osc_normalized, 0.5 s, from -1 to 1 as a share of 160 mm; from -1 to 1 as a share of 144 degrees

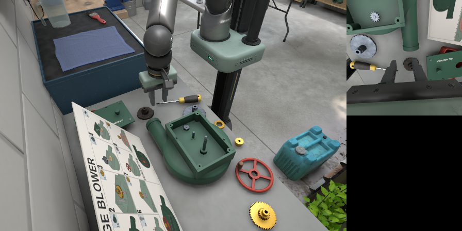R 504 288 154, 3 -8 -100, 100 -6 4, 34. Camera 704 757 629, -32 -59 -74, -87 50 -2

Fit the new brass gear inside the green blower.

[-0.169, 0.727, 0.115, -0.045, -0.006, 0.251, 0.37]
